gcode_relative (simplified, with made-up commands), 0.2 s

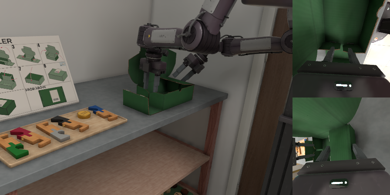R 453 -108 100, 50 41 -76, -1 -88 -48, 74. L 461 96 83, 2 0 -100, -100 1 -2, 44. Base. Camera -249 976 422, 60 -73 -32, -75 -66 8

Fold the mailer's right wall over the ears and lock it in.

T1 G91 G1 X2.5 Y-2.4 Z-10.6 A-4.8 B1.5 C0.8 S58.1
T2 G91 G1 X0.0 Y0.0 Z0.0 A0.0 B0.0 C0.0 S45.7
